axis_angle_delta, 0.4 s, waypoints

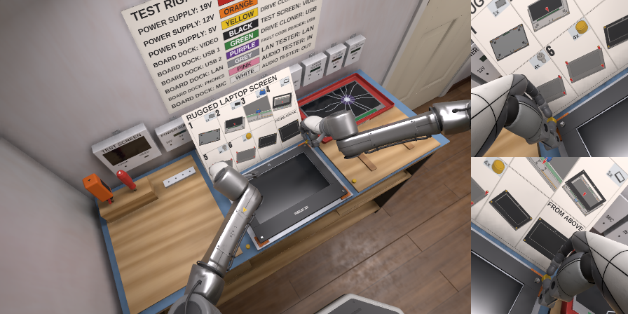R 781 -148 854, -1 0 -100, 100 0 -1, 1, tips 18 38 122, 19 62 124, 7 49 68, -11 46 60. L 781 202 856, 0 0 -100, -100 -1 0, 0, tips 18 -39 122, 19 -64 123, 7 -48 71, -11 -45 64. Base. Camera 339 298 1726, 51 -17 -85, -46 -88 -10

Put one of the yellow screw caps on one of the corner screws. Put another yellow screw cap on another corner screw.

right position: 0.1 0.2 0.0; rotation: 0.00 0.99 -0.15 3.3; gripper: 0.0; thumb: 0.1 0.9 -0.3; index: 0.1 -0.8 -0.4; middle: 0.0 -0.1 0.1; ring: 0.0 -0.1 0.1
left position: -0.1 -0.3 0.0; rotation: 0.01 1.00 -0.01 3.5; gripper: 0.0; thumb: 0.0 -0.4 -0.2; index: 0.1 0.4 -0.2; middle: 0.0 0.0 0.0; ring: 0.0 0.0 0.0
base: 0.0 0.0 0.0
